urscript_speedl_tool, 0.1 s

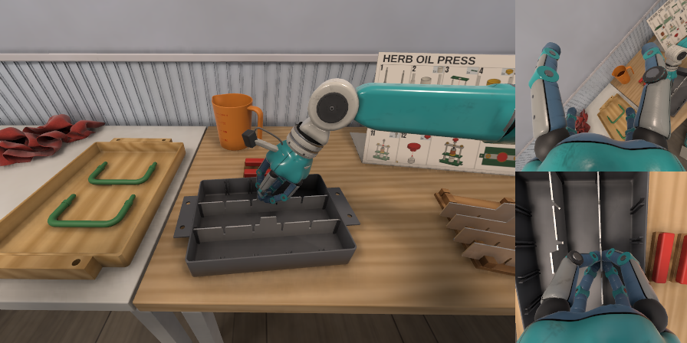R 16 306 313, -46 89 0, 59 30 75, 2, tips 0 -8 122, 8 0 123, 0 7 123, -8 0 123. L -244 -224 189, 39 29 87, 92 -16 -36, 126, tips 0 73 123, 73 0 123, 0 -73 123, -73 0 123. Base. Head -20 38. Camera 364, 0 62 79, 100 0 0

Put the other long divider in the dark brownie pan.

speedl(in_tool([0.000, 0.000, 0.000, 0.00, 0.00, 0.00]), a=5) # right
rq_move(242) # right
set_thumb([0.000, -0.020, -0.006]) # right
set_index([0.021, 0.000, -0.005]) # right
set_middle([0.000, 0.019, -0.005]) # right
set_ring([-0.018, 0.000, -0.005]) # right
speedl(in_tool([0.000, 0.000, 0.000, 0.00, 0.00, 0.00]), a=5) # left
rq_move(0) # left
set_thumb([0.000, 0.000, 0.000]) # left
set_index([0.000, 0.000, 0.000]) # left
set_middle([0.000, 0.000, 0.000]) # left
set_ring([0.000, 0.000, 0.000]) # left
set_base([0.000, 0.000, 0.00])
set_head([0.00, 0.00])
